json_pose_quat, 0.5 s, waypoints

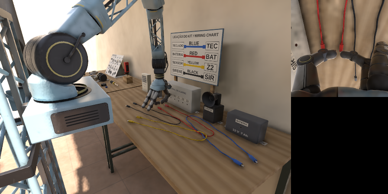R 597 329 35, 0 0 -100, -99 -11 0, 8, tips 0 -20 156, 30 114 166, 0 12 156, -30 114 166. Camera 78 -540 451, 41 85 -34, 89 -45 -5
{"arm": {"position": [0.597, 0.329, 0.035], "rotation": [0.002, 0.744, -0.668, -0.001], "gripper": 0.008, "thumb": [0.000, -0.020, 0.156], "index": [0.030, 0.114, 0.166], "middle": [0.000, 0.012, 0.156], "ring": [-0.030, 0.114, 0.166]}}

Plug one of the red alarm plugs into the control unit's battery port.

{"arm": {"position": [0.596, 0.325, 0.030], "rotation": [0.004, 0.741, -0.671, -0.004], "gripper": 0.020, "thumb": [0.000, -0.023, 0.158], "index": [0.030, 0.124, 0.157], "middle": [0.000, 0.020, 0.160], "ring": [-0.030, 0.124, 0.157]}}
